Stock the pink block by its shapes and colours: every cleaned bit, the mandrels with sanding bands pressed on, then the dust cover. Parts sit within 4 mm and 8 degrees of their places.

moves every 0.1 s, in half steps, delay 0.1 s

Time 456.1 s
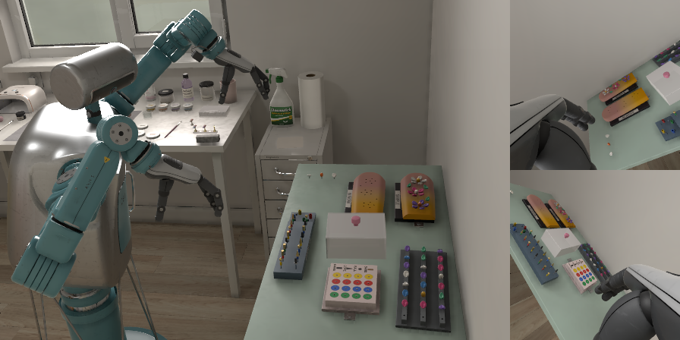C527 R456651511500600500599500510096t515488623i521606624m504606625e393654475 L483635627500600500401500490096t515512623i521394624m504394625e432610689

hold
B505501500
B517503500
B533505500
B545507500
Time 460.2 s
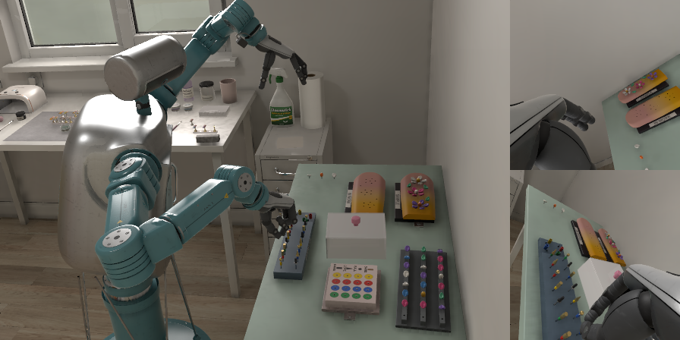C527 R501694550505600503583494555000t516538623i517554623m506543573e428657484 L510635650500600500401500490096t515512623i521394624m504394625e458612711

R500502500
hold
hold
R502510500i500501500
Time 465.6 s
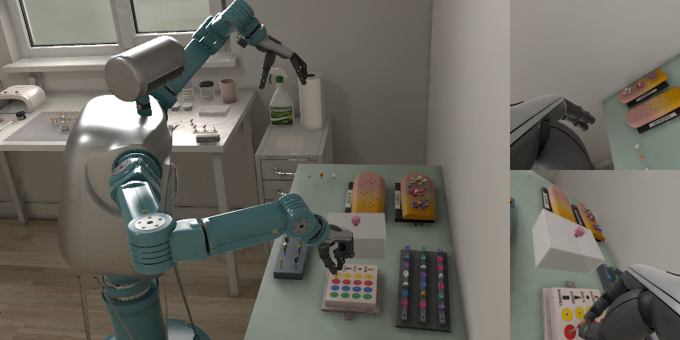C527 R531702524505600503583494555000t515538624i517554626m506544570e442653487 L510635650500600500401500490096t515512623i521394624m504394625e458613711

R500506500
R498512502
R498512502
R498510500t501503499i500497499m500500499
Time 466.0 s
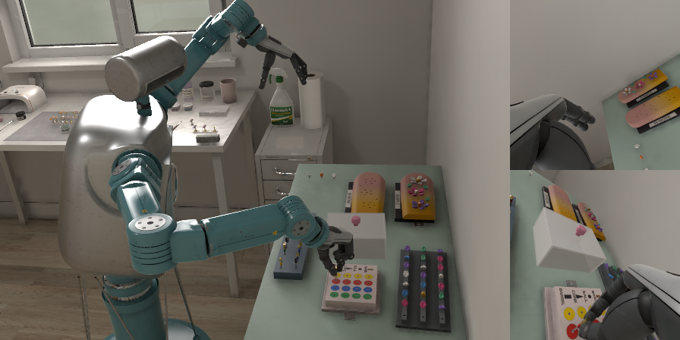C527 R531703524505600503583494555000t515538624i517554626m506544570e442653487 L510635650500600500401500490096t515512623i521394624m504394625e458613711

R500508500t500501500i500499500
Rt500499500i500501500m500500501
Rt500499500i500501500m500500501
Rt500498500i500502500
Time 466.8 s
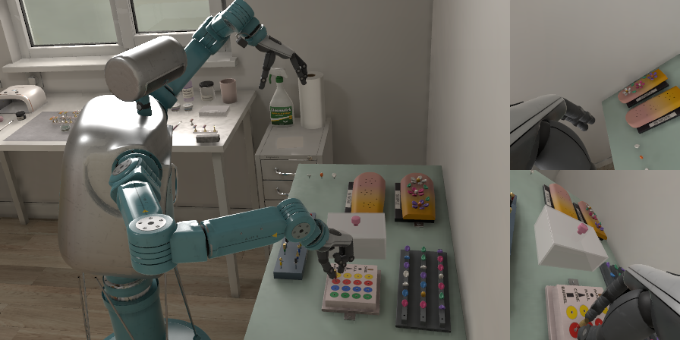C527 R531705524505600503583494555005t515532625i516560626m506544570e442653487 L510635650500600500401500490096t515512623i521394624m504394625e458613711

R500486500m500500502
R494470505m500500502
R489456511m500500502
R475460529m500500502
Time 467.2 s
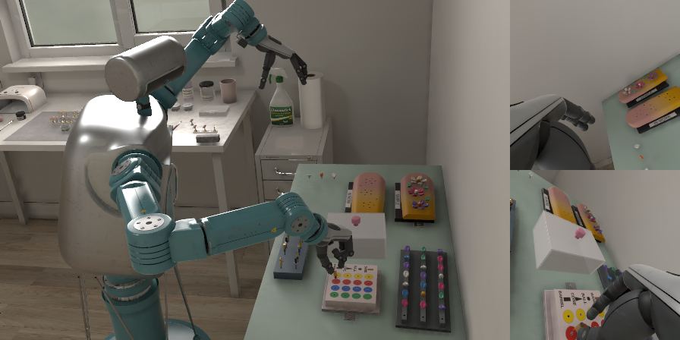C527 R530700525505600503583494555005t515532625i515561626m506544573e441653487 L510635650500600500401500490096t515512623i521394624m504394625e458613711

R459476549
R446490560
R443498564
R446500560
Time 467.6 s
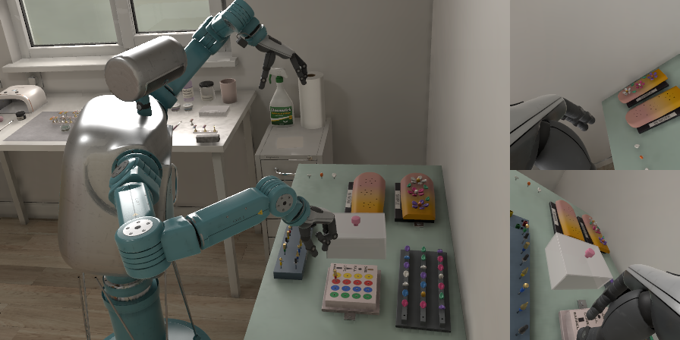C527 R521695536505600503583494555005t515532625i515561626m506544574e437654486 L510635650500600500401500490096t515512623i521394624m504394625e458613711

R452502555
R462502542
R475500529
R486500516
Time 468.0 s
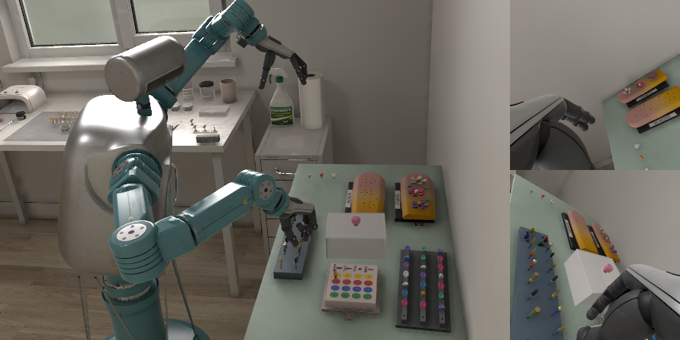C527 R512696546505600503583494555005t515532625i515561626m506544574e434656485 L510635650500600500401500490096t515512623i521394624m504394625e458613711

R493500509
R496500504
hold
hold
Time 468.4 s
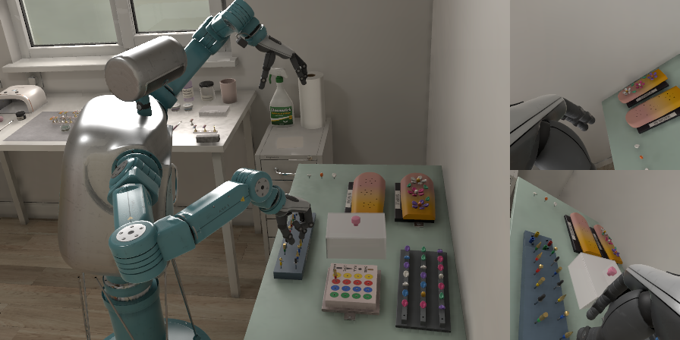C527 R510695548505600503583494555005t515532625i515561626m506544574e434656485 L510635650500600500401500490096t515512623i521394624m504394625e458613711

R500510500
R502522500
R502538500
R502548500
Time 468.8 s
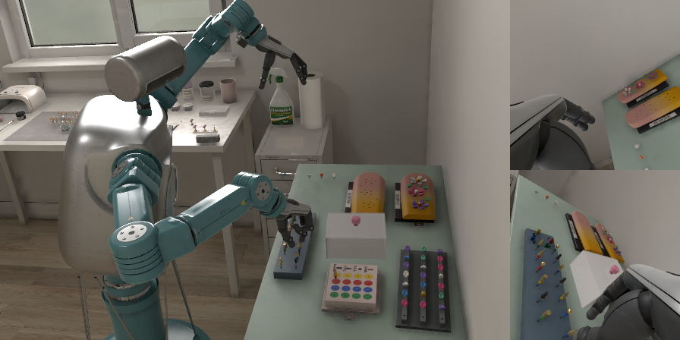C527 R510699548505600503583494555005t515532625i515561626m506544574e434656485 L510635650500600500401500490096t515512623i521394624m504394625e458613711

R500542500
R500528500t500504500i500496500
R500516500t500506500i501494500
Ri501493500
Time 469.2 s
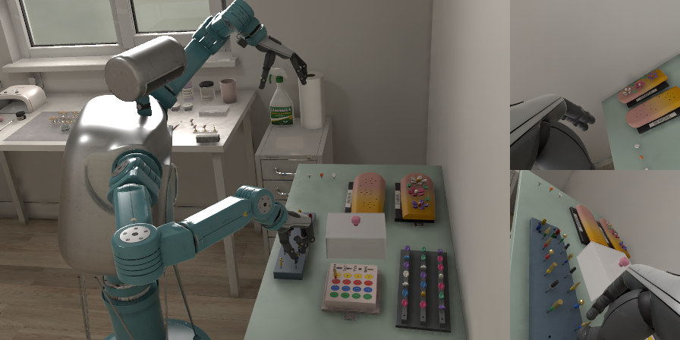C527 R511707548505600503583494555001t515535625i516558626m506544574e434657485 L510635650500600500401500490096t515512623i521394624m504394625e458613711

Rt500505500i501493500
R500500500t500502499
Rt501504499i501494498m500500499
Rt501505498i501496498m500500497
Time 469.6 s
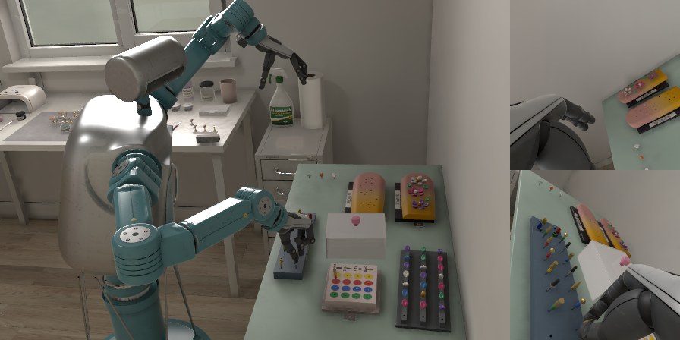C527 R511707548505600503583494555000t515536625i516554626m506544574e434657485 L510635650500600500401500490096t515512623i521394624m504394625e458613711

hold
R500498500t501506498i500499499m500500497
R500496500
R500490500i500499499m500500497
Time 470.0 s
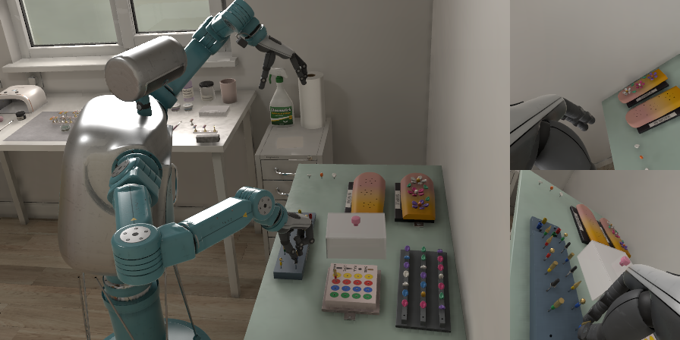C527 R511707548505600503583494555000t515535625i517552626m506544571e434657485 L510635650500600500401500490096t515512623i521394624m504394625e458613711

R500486500
R500484500
R500480500
R500470500
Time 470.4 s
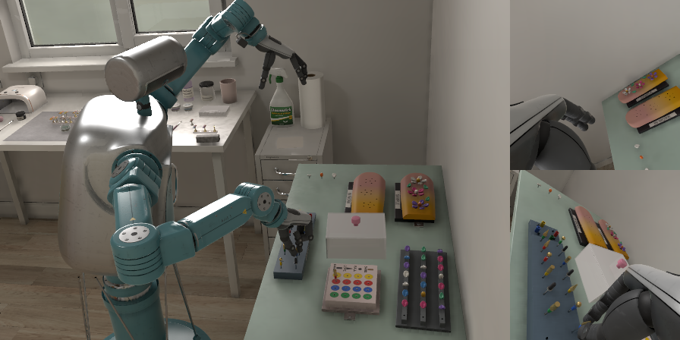C527 R511703548505600503583494555000t515535625i517552626m506544568e434657485 L510635650500600500401500490096t515512623i521394624m504394625e458613711

R502460498
R511448487
R523442471
R539460452
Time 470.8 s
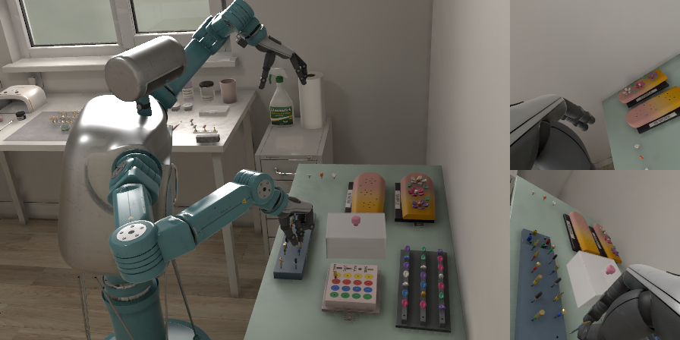C527 R513693545505600503583494555000t515535625i517552626m506544568e435655485 L510635650500600500401500490096t515512623i521394624m504394625e458613711

R553484434
R558498425
R558502425
R558502425
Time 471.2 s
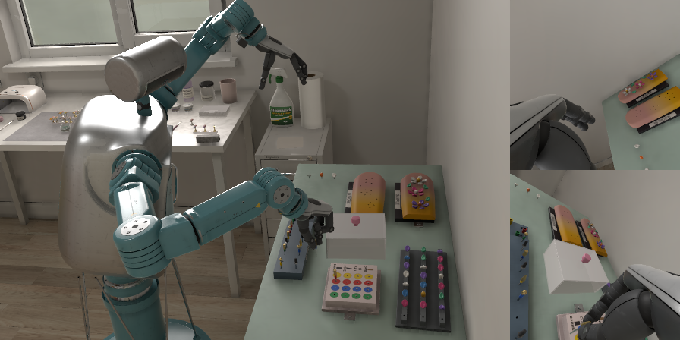C527 R523690532505600504583494555000t515535625i517552626m506544568e437653486 L510635650500600500401500490096t515512623i521394624m504394625e458613711

R557504428e531490509 Le500500500
R548522441
R534542458
R518542478
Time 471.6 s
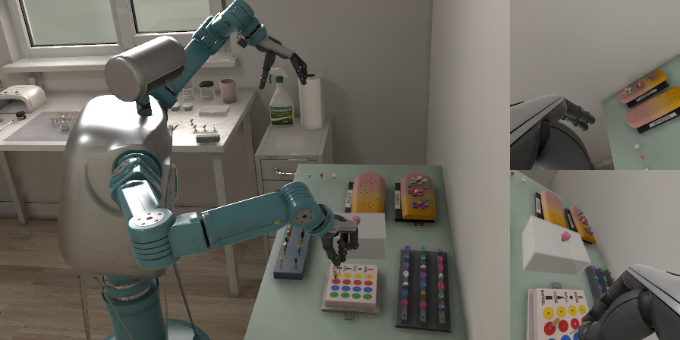C527 R534694518504600504583494555000t515535625i517552626m506544568e443651487 L510635650500600500401500490096t515512623i521394624m504394625e458613711

R505536491
R500522500
R500512500
hold
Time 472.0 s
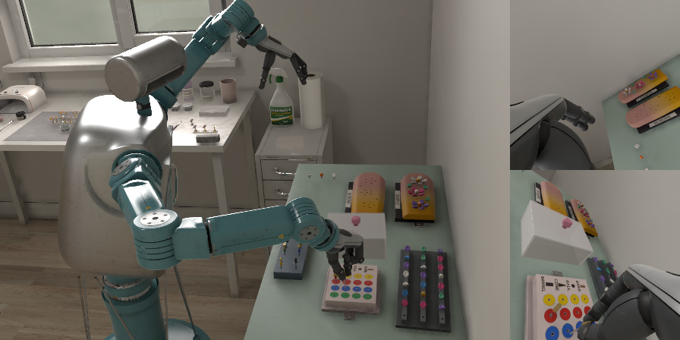C527 R536700516505600503583494555000t515535625i517552626m506544568e444652488 L510635650500600500401500490096t515512623i521394624m504394625e458613711

R500500500
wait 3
R500502504
R503504508
R503506508
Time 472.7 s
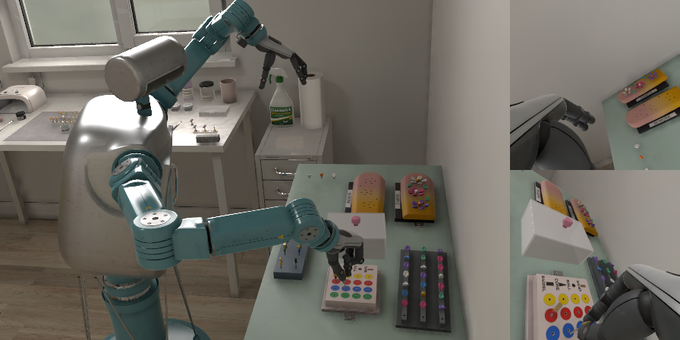C527 R536701517505600503583494555000t515535625i517552626m506544568e444652488 L510635650500600500401500490096t515512623i521394624m504394625e458613711

R502506504
R502504502
R504504500
R502506500
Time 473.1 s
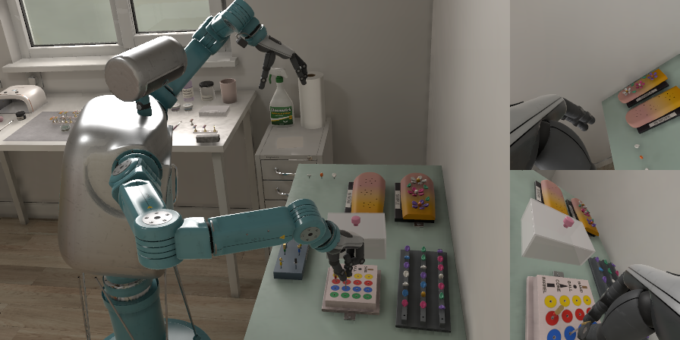C527 R536702518505600503583494555000t515535625i517552626m506544568e445651488 L510635650500600500401500490096t515512623i521394624m504394625e458613711

R500506500
R500504500
hold
hold
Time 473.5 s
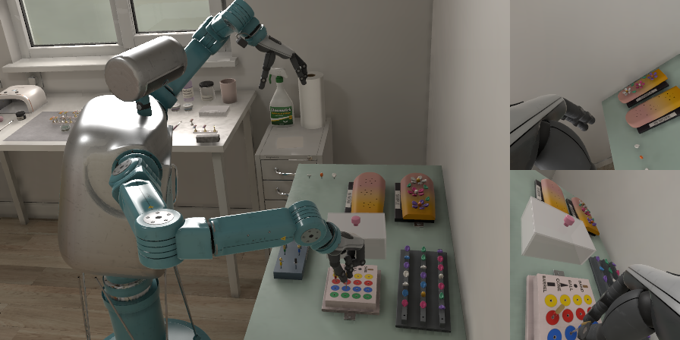C527 R536703518505600503583494555000t515535625i517552626m506544568e445652488 L510635650500600500401500490096t515512623i521394624m504394625e458613711

R498504500
R498510500
R498512500
R498512500t501505499i500500499
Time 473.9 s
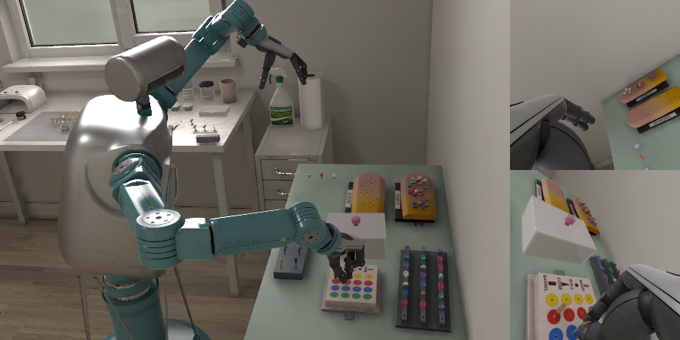C527 R536704518505600503583494555000t515535625i517552626m506544568e445652488 L510635650500600500401500490096t515512623i521394624m504394625e458613711

R498508500t500502500
Rt500499500i500501500
Rt500499500i500502501
R500500500t500499499i499503501
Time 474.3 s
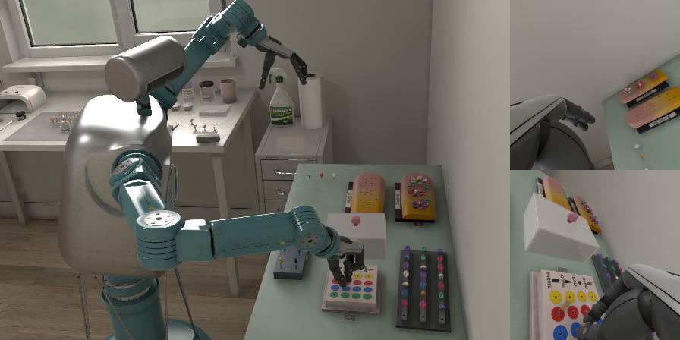C527 R536705518505600503583494555000t515533625i517551625m506544568e445652488 L510635650500600500401500490096t515512623i521394624m504394625e458613711

Rt500499499i499504501
Rt500495500i499508501m500500501
Rt500495500i499511500m500500503
R500492500t500498500m500500504
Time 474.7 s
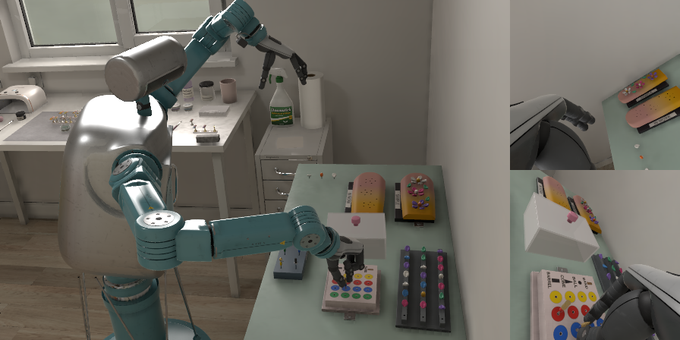C527 R536705518505600503583494555004t515530625i516555626m506544569e445652488 L510635650500600500401500490096t515512623i521394624m504394625e458613711

R500482500t500502500i499505499m500500504
R497464506t500504500i500501499
R489452513m500500502
R476460537
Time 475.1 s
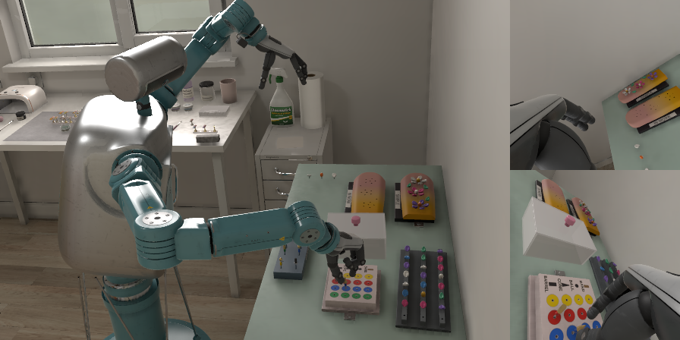C527 R536701518505600504583494555007t515530625i515562626m507544573e445652488 L510635650500600500401500490096t515512623i521394624m504394625e458613711

R460478563
R450494576
R448498578
R448500578
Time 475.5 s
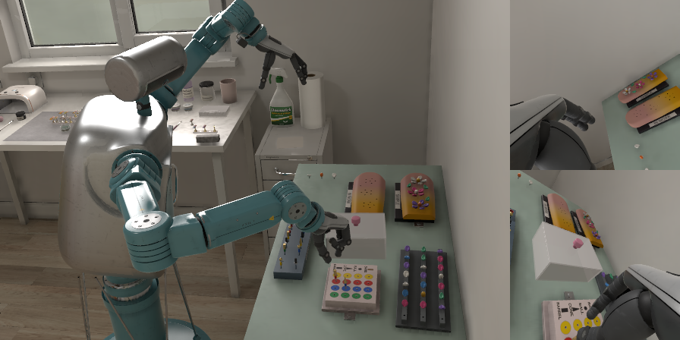C527 R527696532505600503583494555005t515532625i516561625m507544574e440652486 L510635650500600500401500490096t515512623i521394624m504394625e458613711

R450500578
R452502574
R457500567
R467500550
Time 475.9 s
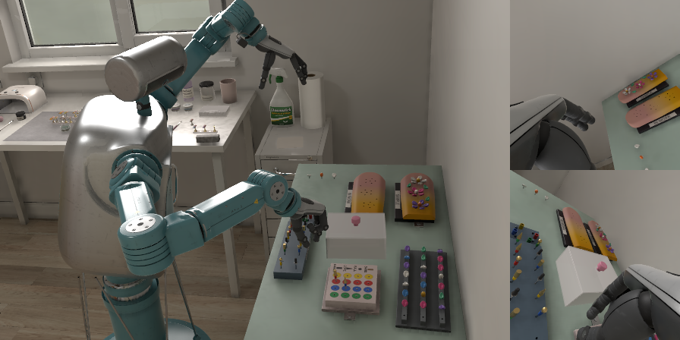C527 R517696546505600503583494555005t515532625i516561625m507544574e439653486 L510635650500600500401500490096t515512623i521394624m504394625e458613711

R477500533
R488500519
R493500511
hold
